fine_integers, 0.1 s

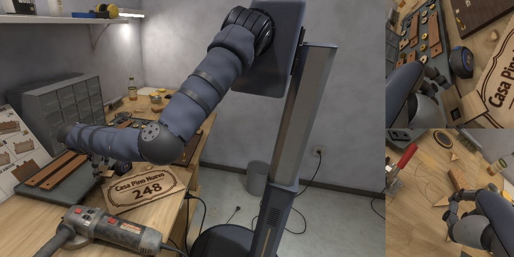R 453 -426 164, 0 0 -100, 98 20 0, 0, tips 33 78 94, 29 109 122, 5 40 64, -10 38 59, -22 37 54. L 488 363 96, 0 1 -100, -41 91 1, 39, tips 15 -10 124, 15 -83 125, 6 -44 63, -10 -41 57, -22 -41 51. Base. Camera -63 796 586, 37 -81 -45, -90 -43 4
45272,-42572,16386,19890,24293,11,0,3304,7772,9412,2863,10927,12180,549,4049,6420,-1000,3764,5881,-2201,3731,5445,48848,36310,9567,-6539,30659,133,3852,1497,-1034,12430,1522,-8332,12520,637,-4440,6319,-1019,-4148,5659,-2161,-4134,5131,0,0,0

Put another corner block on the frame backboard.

45247,-42583,16400,19887,24288,17,0,3300,7793,9462,2854,10910,12175,550,4052,6421,-1008,3790,5878,-2182,3781,5461,47385,33803,10587,-8522,30238,84,2337,1530,-2207,12350,1533,-7180,12462,638,-4521,6232,-1042,-4167,5650,-2151,-4217,5044,-1,1,0
